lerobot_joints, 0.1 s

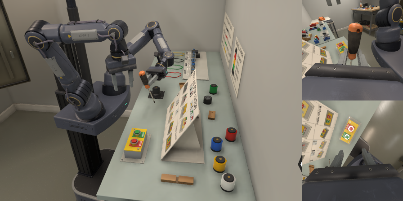R joints -3 -3 6 93 -19 94 -124, 353 -268 333, -1 0 -100, -73 -69 0, 56. L joints 44 48 65 114 16 48 67, 354 -5 213, -25 -93 -28, -92 32 -21, 28. Torso joints 520. Base. Camera 757 -1015 769, -31 80 -52, 94 33 -4
{"right_j1.pos": -3.4, "right_j2.pos": -2.6, "right_j3.pos": 6.4, "right_j4.pos": 92.6, "right_j5.pos": -19.5, "right_j6.pos": 93.6, "right_j7.pos": -124.1, "right_grip.pos": 51, "left_j1.pos": 44.4, "left_j2.pos": 47.9, "left_j3.pos": 64.8, "left_j4.pos": 114.2, "left_j5.pos": 16.4, "left_j6.pos": 48.1, "left_j7.pos": 66.6, "left_grip.pos": 26, "t1.pos": 520.3, "forward.pos": 0.0, "left.pos": 0.0, "turn_left.pos": 0.0}

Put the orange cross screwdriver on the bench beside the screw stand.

{"right_j1.pos": -1.2, "right_j2.pos": -3.1, "right_j3.pos": 4.1, "right_j4.pos": 91.8, "right_j5.pos": -20.3, "right_j6.pos": 93.4, "right_j7.pos": -125.2, "right_grip.pos": 51, "left_j1.pos": 51.2, "left_j2.pos": 39.0, "left_j3.pos": 67.6, "left_j4.pos": 112.5, "left_j5.pos": 8.5, "left_j6.pos": 57.3, "left_j7.pos": 58.6, "left_grip.pos": 0, "t1.pos": 520.3, "forward.pos": 0.0, "left.pos": -0.1, "turn_left.pos": 0.0}
